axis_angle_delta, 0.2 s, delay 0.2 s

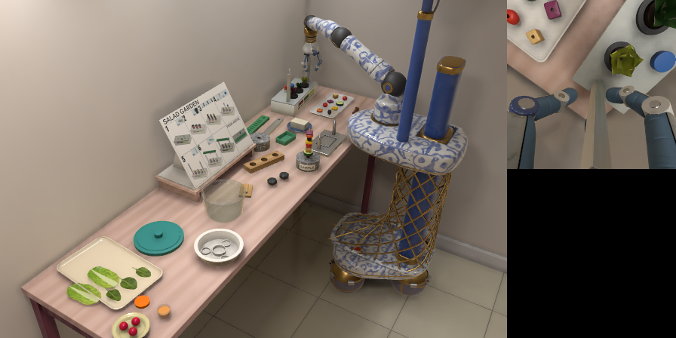R 607 -274 1014, -5 -2 -100, 98 20 -5, 41, tips 0 -28 146, 25 14 146, -26 14 146. Base. Camera -566 2096 2074, 46 -70 -55, -84 -55 0

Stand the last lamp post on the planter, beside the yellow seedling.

position: -0.5 -0.1 0.8; rotation: 0.33 0.94 -0.10 1.2; gripper: 7.1; thumb: 0.0 -1.8 0.0; index: 1.5 0.9 0.0; middle: -1.5 0.9 0.0
base: 0.0 0.0 0.0
